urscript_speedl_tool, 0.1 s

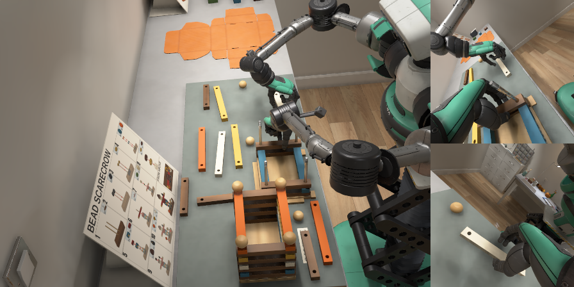R 140 1000 1284, 0 100 1, 99 0 16, 36, tips 15 21 124, 24 72 125, 6 72 125, -10 40 66, -21 39 59. L 120 974 1061, 2 100 -1, 8 -1 -100, 16, tips 14 -29 124, 25 -60 126, 6 -61 125, -10 -40 64, -19 -35 60. Base. Camera 1886, -6 67 74, 100 10 0

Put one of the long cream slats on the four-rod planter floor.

speedl(in_tool([0.000, -0.003, 0.046, 0.00, 0.00, 0.00]), a=5) # right
rq_move(179) # right
set_thumb([0.000, 0.000, 0.000]) # right
set_index([0.000, -0.020, 0.000]) # right
set_middle([0.000, -0.018, 0.000]) # right
set_ring([0.000, 0.000, 0.000]) # right
set_little([0.000, 0.000, 0.000]) # right
speedl(in_tool([0.000, 0.000, 0.000, 0.00, 0.00, 0.00]), a=5) # left
rq_move(251) # left
set_thumb([0.000, 0.000, 0.000]) # left
set_index([0.000, 0.000, 0.000]) # left
set_middle([0.000, 0.000, 0.000]) # left
set_ring([0.000, 0.000, 0.000]) # left
set_little([0.000, 0.000, 0.000]) # left
set_base([0.000, 0.000, 0.00])
